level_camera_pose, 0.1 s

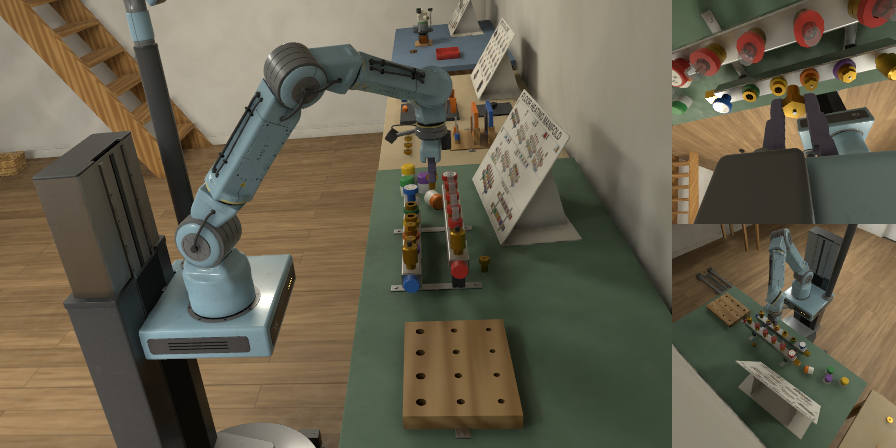R 157 553 1338, -1 100 1, -17 0 -99, 21. Base. Camera 1591, -5 44 90, 99 11 0
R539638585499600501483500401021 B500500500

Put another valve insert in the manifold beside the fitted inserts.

R530646593499600501487500401000
